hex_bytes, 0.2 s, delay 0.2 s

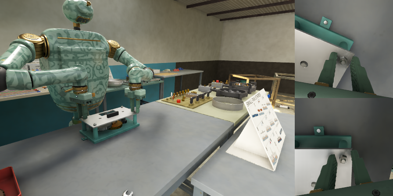R -320 304 759, 0 100 0, -86 0 51, 25. L -65 303 853, 0 100 0, 84 0 -54, 24. Base. Camera 399, 0 26 96, 100 -1 0

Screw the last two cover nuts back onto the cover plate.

7F77FC7FF80C802268C4D8037F67FC7FD80126CC70800800800
